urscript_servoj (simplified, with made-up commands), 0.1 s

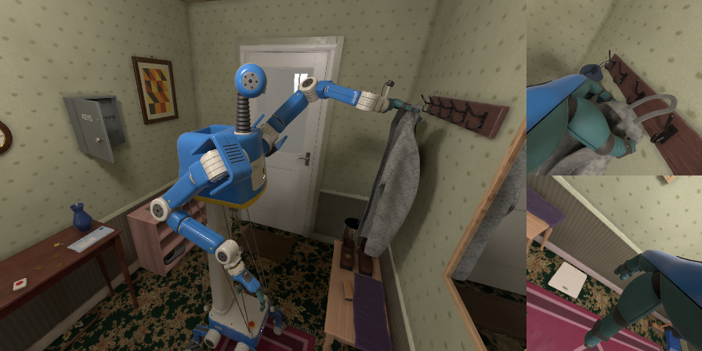R joints -53 13 -4 128 2 -40 11, 209 -301 948, 0 -4 -100, 98 -19 0, 96, tips 15 -12 123, 21 106 124, 4 106 125. L joints 137 63 -124 94 -128 74 -1, 703 291 1657, 98 -1 -21, -1 -100 0, 64, tips 14 -8 124, 20 -87 125, 4 -88 125. Torso joints 872. Base. Camera 439 -826 1747, -32 86 -41, 93 36 3
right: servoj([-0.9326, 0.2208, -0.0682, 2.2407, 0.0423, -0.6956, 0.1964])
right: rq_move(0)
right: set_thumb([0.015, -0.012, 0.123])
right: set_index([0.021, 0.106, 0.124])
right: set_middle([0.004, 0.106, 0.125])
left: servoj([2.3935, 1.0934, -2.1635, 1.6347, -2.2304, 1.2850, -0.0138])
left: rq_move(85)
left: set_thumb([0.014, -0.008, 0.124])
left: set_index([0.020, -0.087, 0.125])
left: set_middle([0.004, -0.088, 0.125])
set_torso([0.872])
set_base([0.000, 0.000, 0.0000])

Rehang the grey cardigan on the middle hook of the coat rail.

right: servoj([-0.9341, 0.2218, -0.0676, 2.2410, 0.0436, -0.6934, 0.1965])
left: servoj([2.3807, 1.1899, -2.1728, 1.6336, -2.2786, 1.2263, -0.0640])
left: rq_move(124)
left: set_thumb([0.017, -0.037, 0.120])
left: set_index([0.020, -0.067, 0.123])
left: set_middle([0.004, -0.077, 0.123])
